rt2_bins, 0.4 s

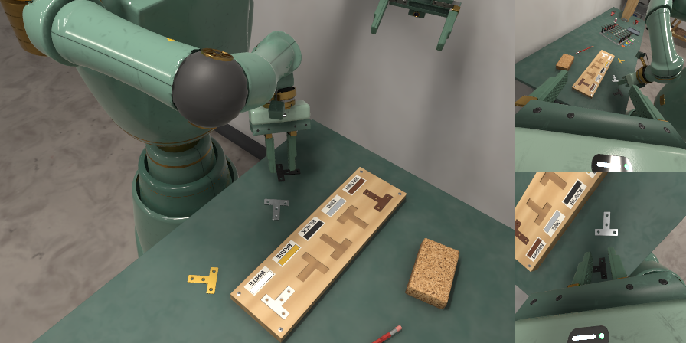R 362 -12 58, 34 -27 -90, -62 -79 0, 28. L 444 235 271, 26 -88 -40, -95 -30 3, 110. Camera 719 -481 676, -45 50 -74, 74 67 0

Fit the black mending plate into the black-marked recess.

0 120 140 115 128 129 120 190 128 128 128 128 128 128 0
